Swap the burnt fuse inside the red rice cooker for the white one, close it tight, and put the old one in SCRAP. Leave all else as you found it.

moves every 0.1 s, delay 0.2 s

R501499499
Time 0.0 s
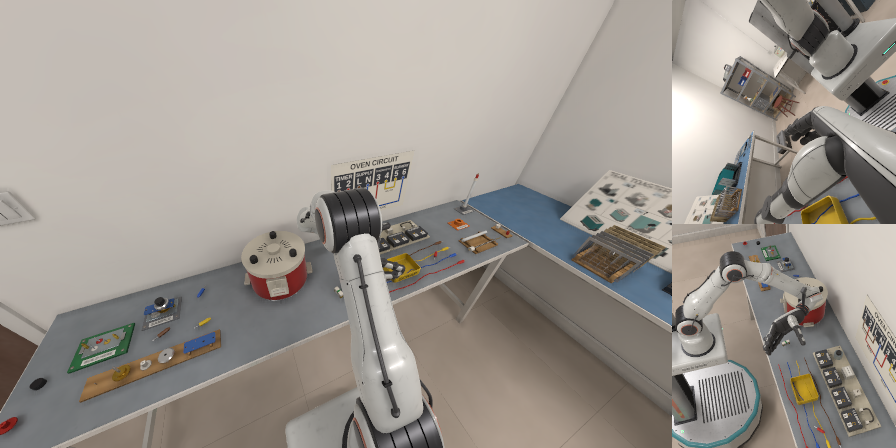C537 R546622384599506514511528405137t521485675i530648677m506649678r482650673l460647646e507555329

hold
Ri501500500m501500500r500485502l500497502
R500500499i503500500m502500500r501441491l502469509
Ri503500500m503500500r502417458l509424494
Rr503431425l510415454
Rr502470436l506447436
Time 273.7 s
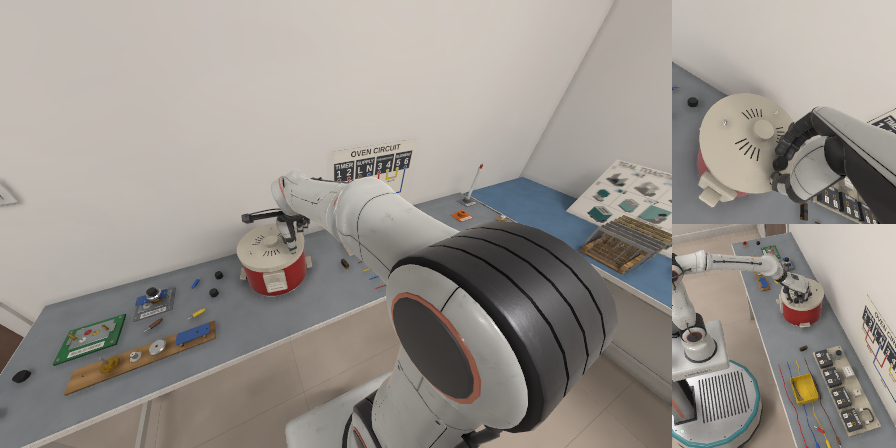C537 R463622388501600500460501592032t521540676i534593678m509594678r486557594l470556585e526531272

R501499501500478501500
R501499501499477501500
R501499500499476501500
R501499500499474502500
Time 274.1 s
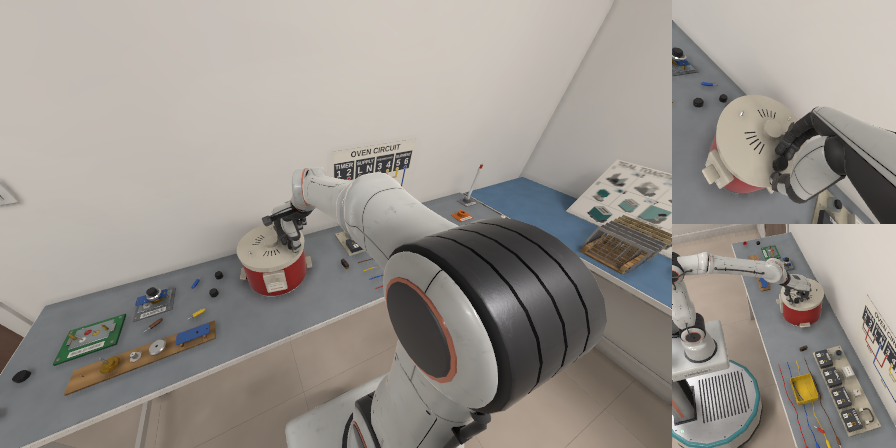C537 R463622389501600500437500577032t521540676i534593678m509594678r486557594l470556585e525531273

R500499500499472502500
R500499501499469501500
R501500501499466501500
R501499501499463501500
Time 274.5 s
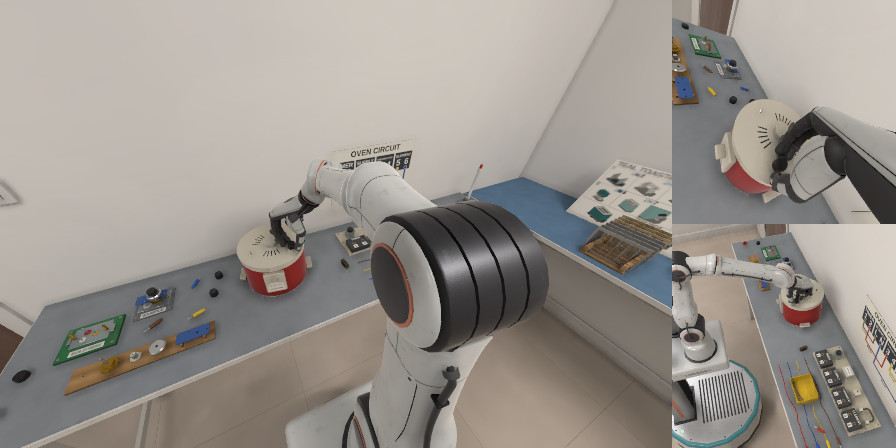C537 R463622389501600501409501541032t521540676i534593678m509594678r486557594l470556585e523532284

R501499500498462501500
R501499500498461501500
R500500501498461501500
R500500501498462500500t500501500i500498500m500498500
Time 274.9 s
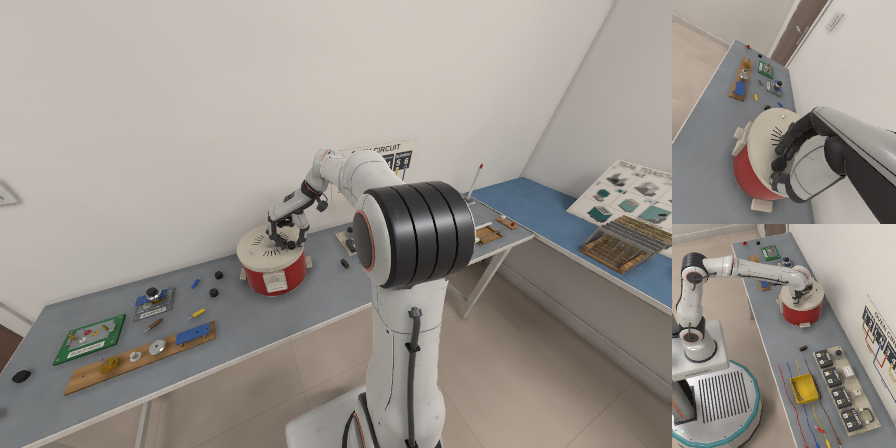C537 R463622389500600501400500493032t521540676i534593678m509594678r486557594l470556585e520535296

R500500500498468500500t500504500i500495500m500495500
R500500499498477499500i500495500m500495500
R501500499498488499500t500504500i500495500m500495500
R500500499498495499500t500503500i500495500m500495500
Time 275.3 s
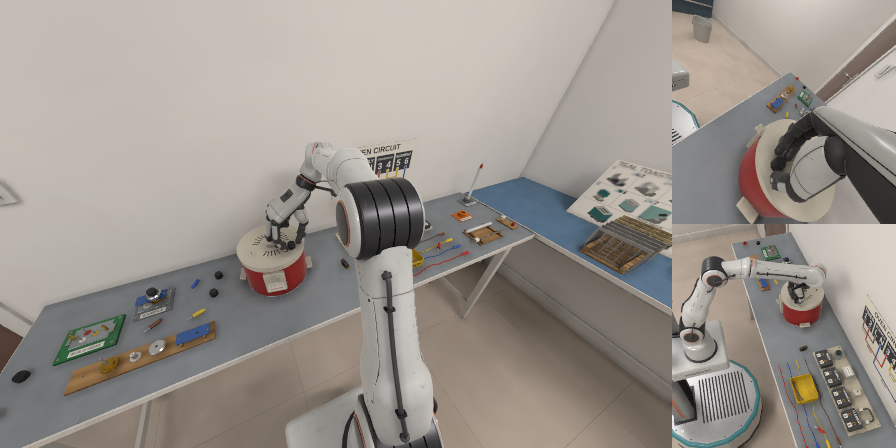C537 R463622389499600501416500445027t521542676i534589678m509590678r486557594l470556585e516542312

R501499499499499500500t500503500i500498500m500495500
Rt500499500i500500499m500495500
Rt500504499i499497499m500498499r500500499l500500499
Rt501509497i499494498m500496497r500500496l500500496
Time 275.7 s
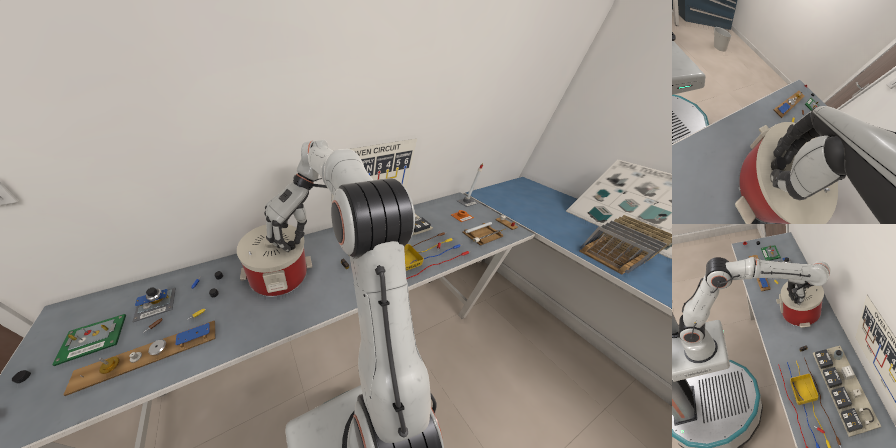C537 R463622389500600500421500439021t521544677i534586678m509585679r486557594l470556585e514544315

Rt501512497i499493498l501500496
Rm500495498r500500496l501501496
Rt501510498i499494499r500500496l501501496
R500499499500507500500r500500496
R501499499500516500500r500501496l501501497
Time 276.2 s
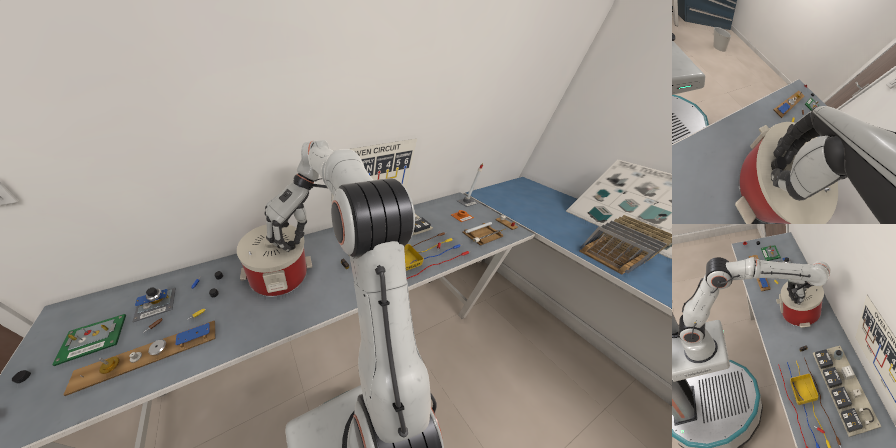C537 R463622389500600500421500439018t521546676i534585678m509585678r486557589l470556580e514544316

R501500499500526500500r500501496l500501497
R501500499501534500500t502512497i499494498r500501496l500501497
R501500498501538500500t502513496i499493497m499494497r499501496l500501497
R501500498501539500500t502515496m499493497l500501497
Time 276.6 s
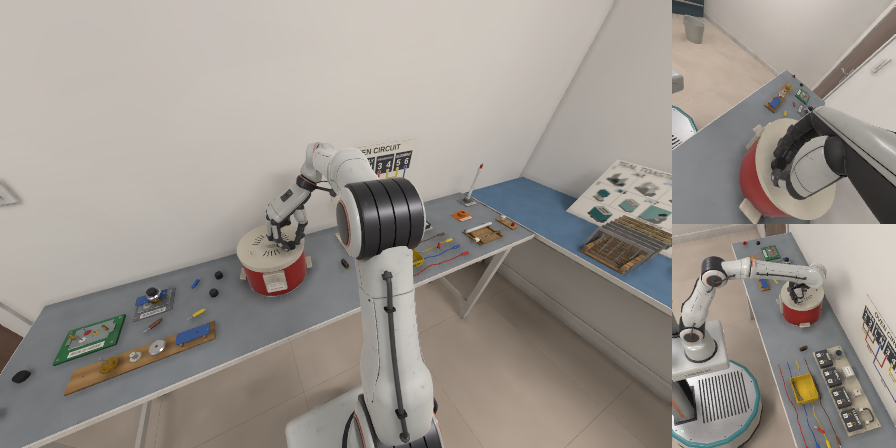C537 R463622389500600499409500458018t521545676i534585678m509584678r486557584l470557576e516541310

R501500498502540500500t503515496r499502498
R501500497502539500500l500501499
R500499497502537500500r500502499
R500500498502534500500
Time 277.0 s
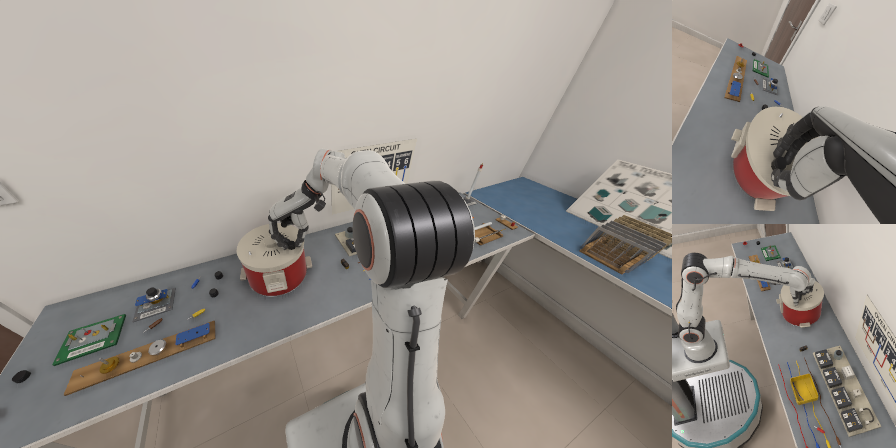C537 R463622389500600499402501521017t520546676i534584677m509584677r486559580l469559573e522533289

R500500497501530499500
R500500497501527499500
R500500498501525499500
R500500498501524500500
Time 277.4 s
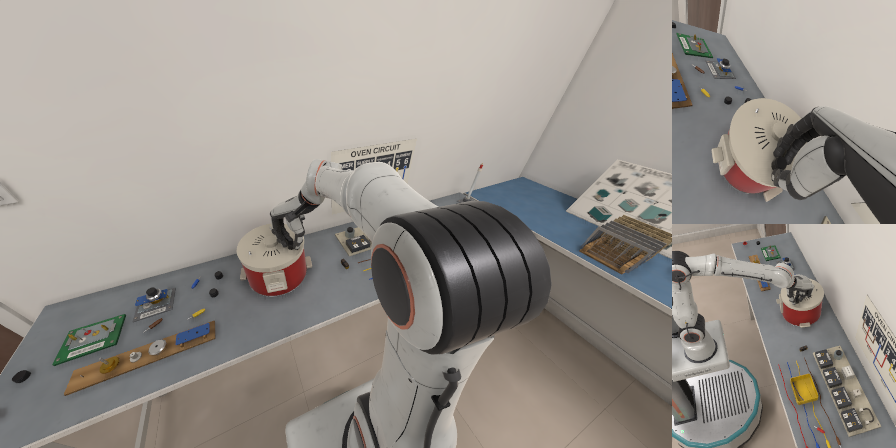C537 R463622389500600499420501561017t520546676i534585677m509584677r486560580l469560572e524532279

R500500498501523499500
R499500498501521499500
R499500498501521499500
R499500498501522499500
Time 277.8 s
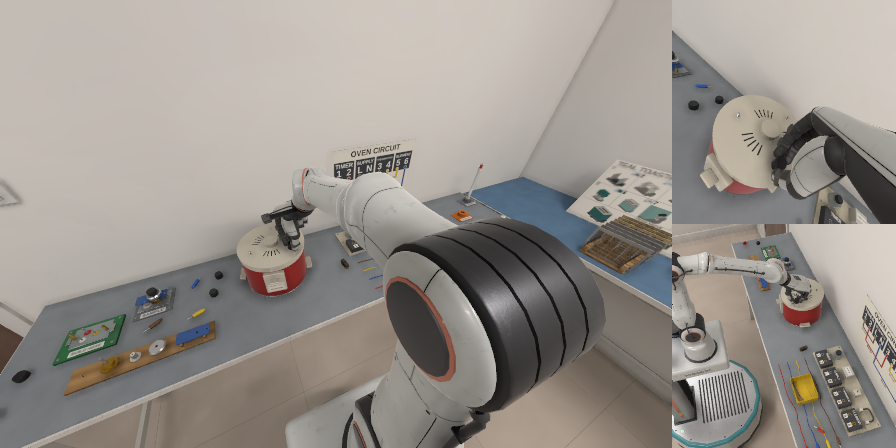C537 R463622389500600499447501585017t520546676i534585677m509584677r486560580l469560572e525531273

R499500498500524499500
R499500499500525499500
R499500499500528499500t505514496i498492498r500501499
R499499499501533499500
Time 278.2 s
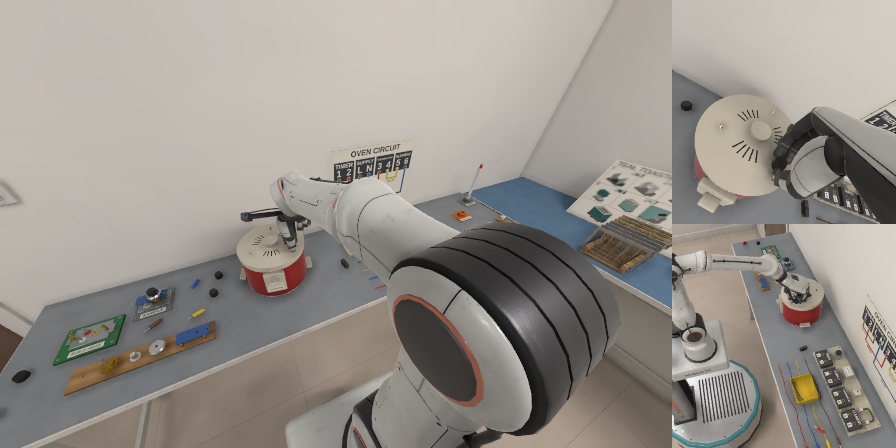C537 R463622389499600499478500597017t520547676i534585677m509585678r486560580l469560572e526531272

R499500500501536498500
R499499500500538498500
R499499500500539499500
R499499500500540499500
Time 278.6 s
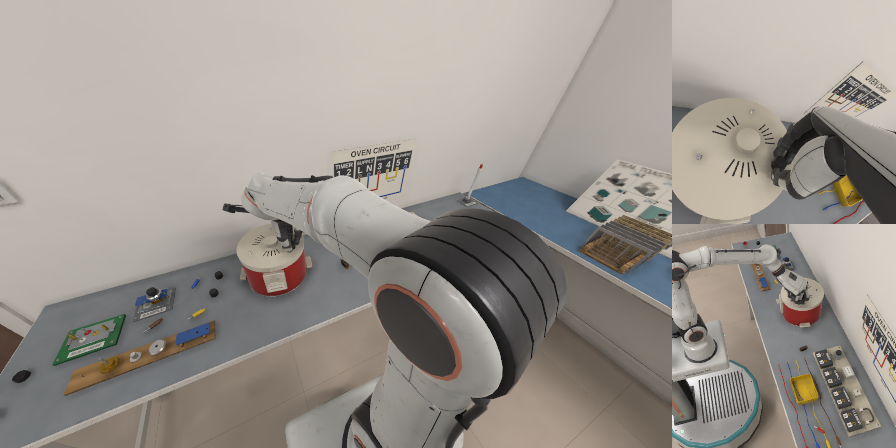C537 R463622389499600500531500595017t521546676i534585678m508584678r486561579l469560572e520532279

R498499501500539498500
R498499501499539498500
R499499501499534499500
R499499501499527500500
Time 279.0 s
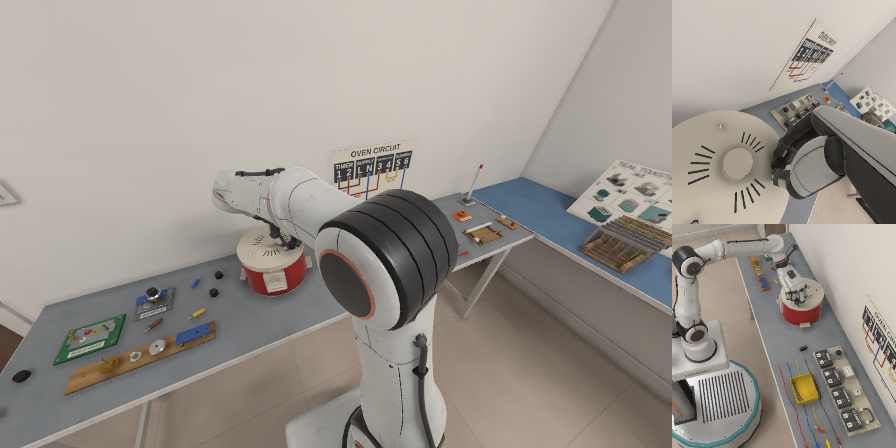C537 R463622389499600501574500567017t521546676i534585678m508584678r486561579l469560572e511534288

R499499501500517500500t502507498i499496499m500497499
R499499501500507500500t500499500i500499500m500499500
R500499500499501500500i500501500m500501500
R500499500499498500500t501498500i500501500
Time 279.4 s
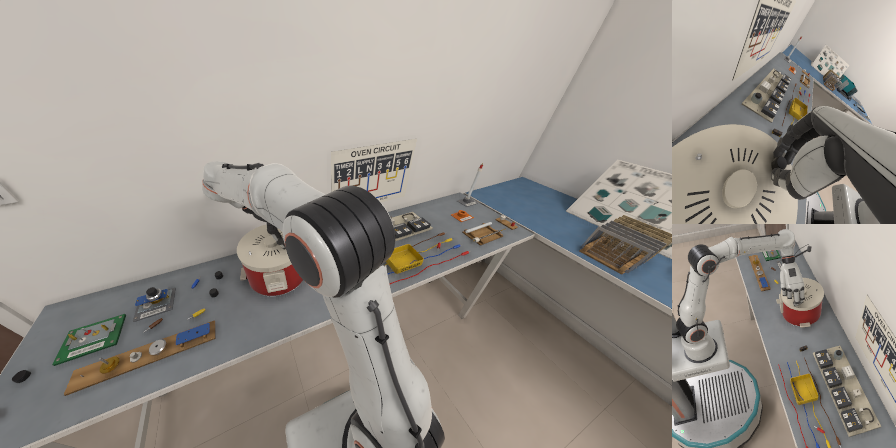C537 R463622389500600501595500533018t521546676i534585678m508585678r486561579l469560572e502539298

R500499500500493500500t501498500i500502500m500502500
R500499499500486500500t501497500i500503500m500502500
R501499499500478500500t500496500i500506499m500507499r500498505l501497503
R502499499500469500500m500507499l500498504
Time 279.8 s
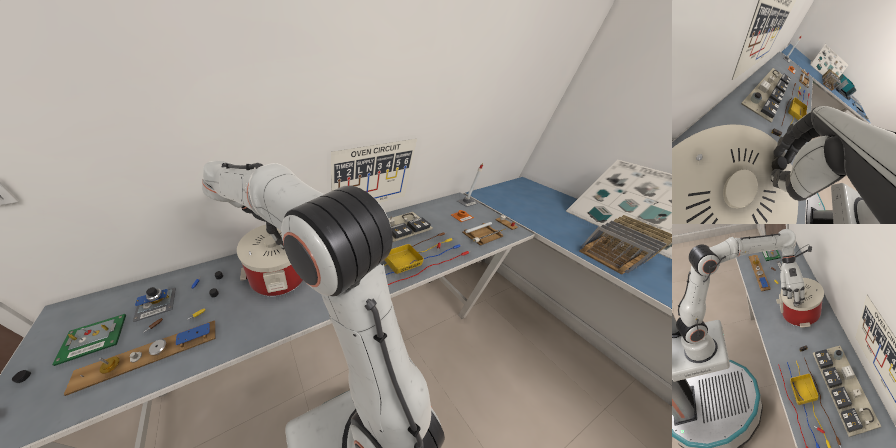C537 R463622389500600500594500535022t521544676i534587678m508587678r486561579l469560572e502539298

R502499499500463501500r500498510l501497508
R502498498500462501500m501501500r500499507l500499505
R502499498500462501500
R502499498500461501500m500499500r500500503l501500502
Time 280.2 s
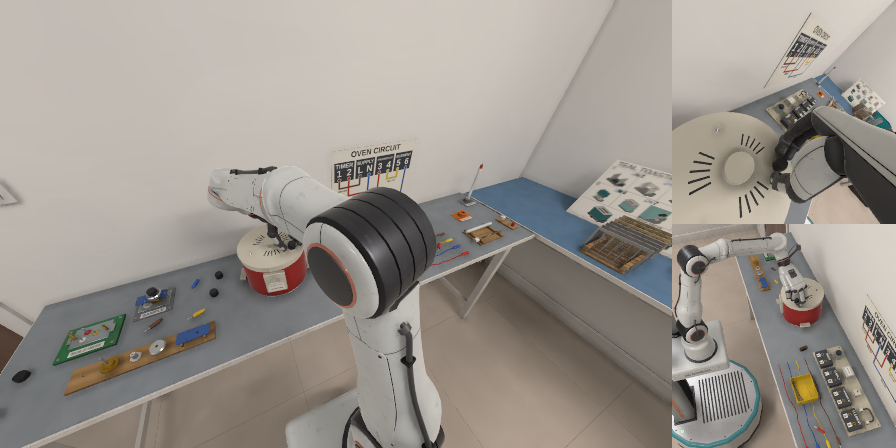C537 R463623389500600499565500576033t521540676i534593677m508595678r486558588l469556579e514533285

R502499499501462501500m500499500r500500503l501500502
R502498499501463502500l501500502
R502499499500466502500r500499502l500500503
R502499500500470502500
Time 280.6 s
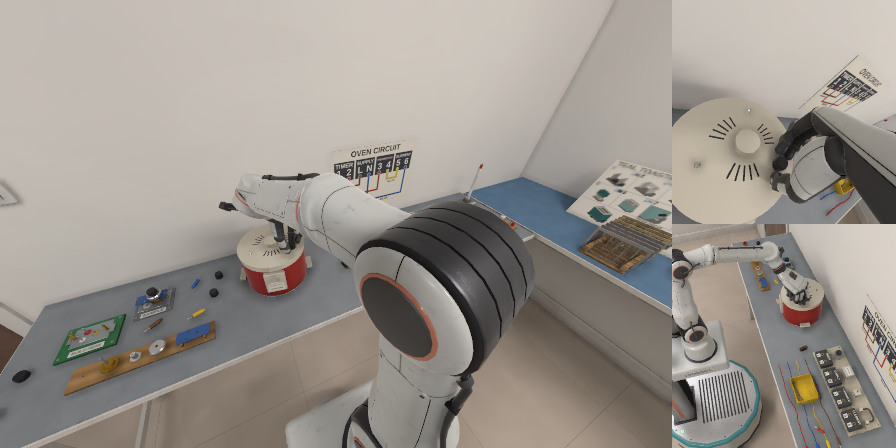C537 R463623388501600499513501599032t521540676i534593677m509594678r486558592l470556582e524531275

R502499500500474501500
R502498500500477501500
R502499500500479502500i499500501
R502499500500479502500
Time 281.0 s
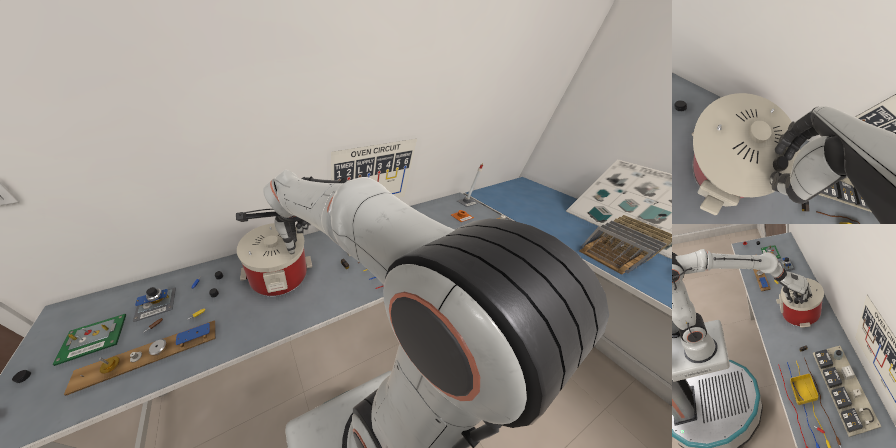C537 R463623388501600499470501595032t521540676i534593677m509594678r486557594l469556584e526531272

R502499500500479501500
R501499501500479501500
R500499500499478501500
R501500500499475501500
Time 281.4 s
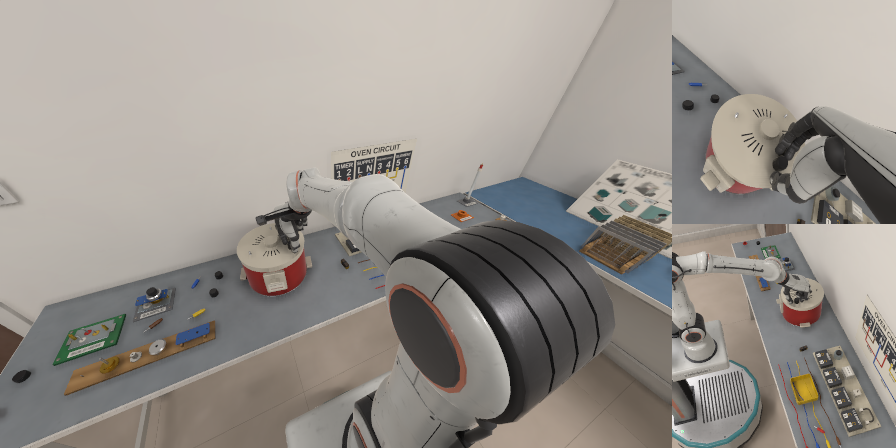C537 R463622389501600500442501581032t521540676i533593678m509594678r486557594l469556584e525531274

R501500500499473502500
R501499501499470502500
R500499501499468501500
R500499500499465501500
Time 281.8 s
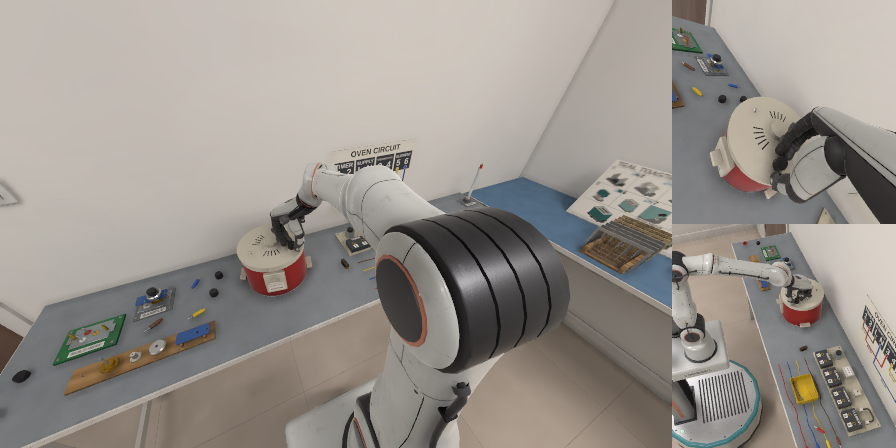C537 R463622389501600500416500554032t521540676i533593678m509594678r486557594l469556584e523532282

R501499500498463501500
R501499501498461501500
R501500501498461501500
R500500500498462500500
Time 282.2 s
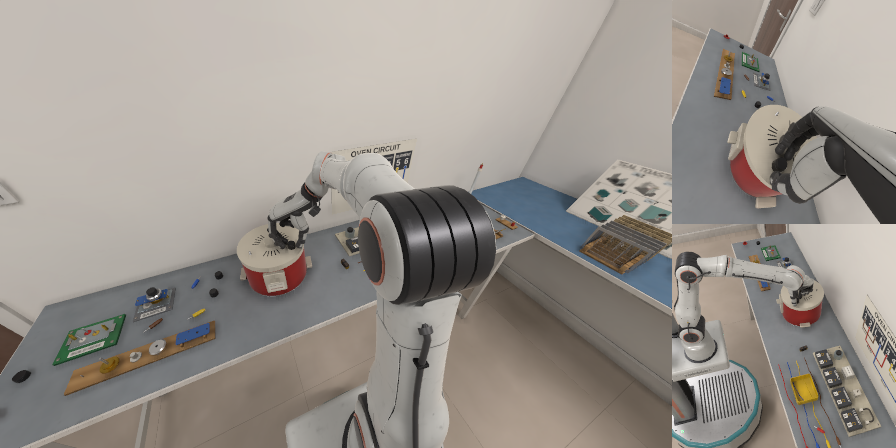C537 R463622389501600501400500502032t521540676i533593678m509594678r486557594l469556584e520535298

R500500500498464500500t500502501i500495500m500497501
R500500500498471500500t500503501i500494500m500496501
R501500499498480499500t500504500i500493499m500495500
R501499499498490499500t500506500i500493500m500494500
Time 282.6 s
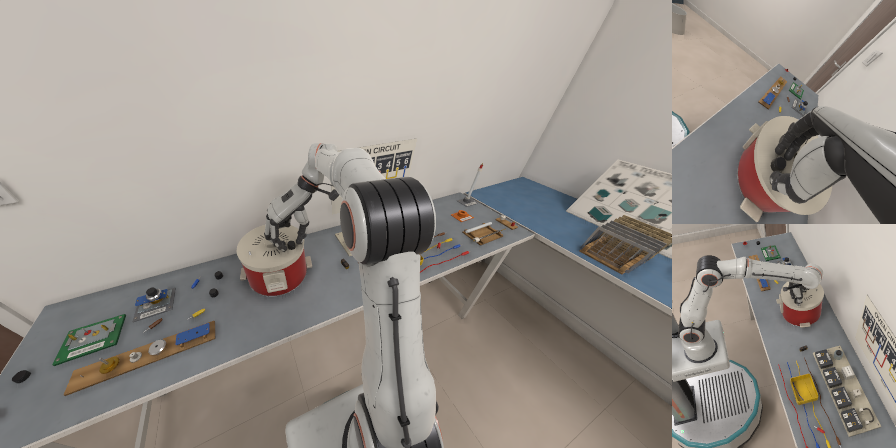C537 R463622389499600502411500455031t521540676i533592679m509593678r486557594l469556584e516541310

R500499499499497499500t500505500i500499500m500494500
R501500499t500499500m500494500
Rt500499499m500497499
R501500499499500500500t500508498i500494499r500500499l501500499
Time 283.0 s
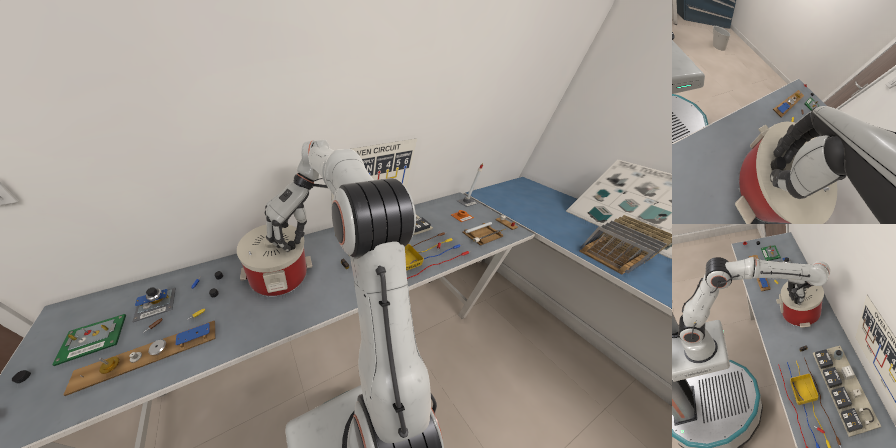C537 R463622389500600501421500439021t521544677i534587679m509585679r486557594l469556584e514544315

Rt501515496i499491498m499495497r500500496l501500497
Rt501517496i499491497m499494497l501501496
Rt501514497i499492498m500495498r500500496l501501496
R501499499500502500500r500500496l501501496
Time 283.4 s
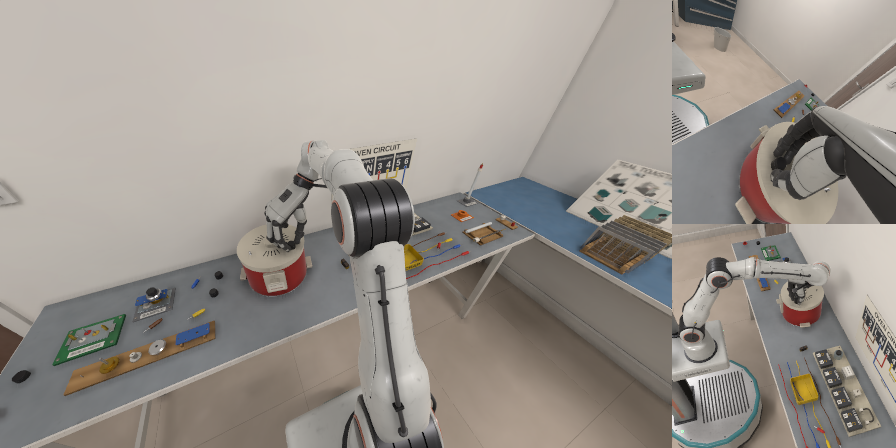C537 R463622389500600500421500439019t521545677i534585679m509584678r486557592l470556583e514544316

R501499499500509500500r500500496
R501500499500519500500r499501496l500500497
R501500498501529500500t502515496i498492497m499493497r499501496l500500497
R501500498501536500500t504517495i498491497r500501496l500501497
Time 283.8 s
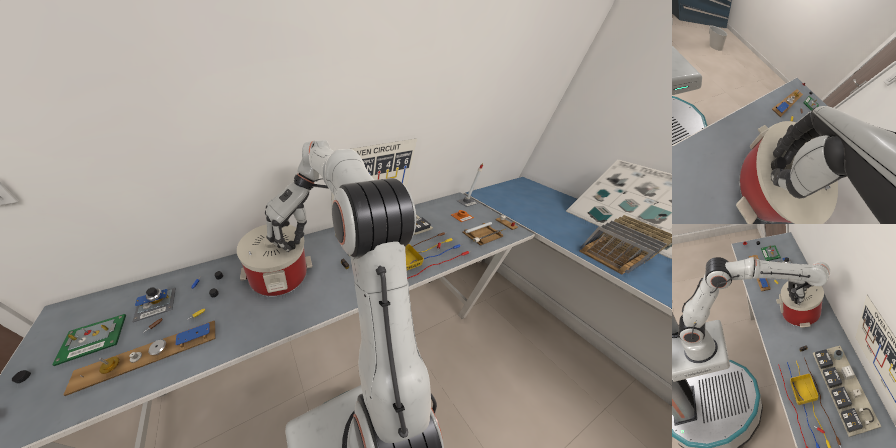C537 R463622389500600499416500446018t520546677i534585679m509585678r487557586l470557578e516542312

R501500498501539500500t505518495m499492497r500501497l500501497
R501500498501539500500r500501497l500501497
R501500498502539500500r499502498l500501498
R500500498502539500500
